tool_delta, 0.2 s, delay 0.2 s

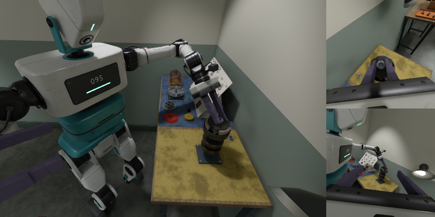R -228 247 199, 76 7 65, 65 -14 -75, 128. L 238 404 461, 44 73 -52, -76 0 -65, 31. Base. Camera 649, 1 61 79, 100 -1 0

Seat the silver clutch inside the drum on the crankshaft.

R500500500 L486500512500500500469
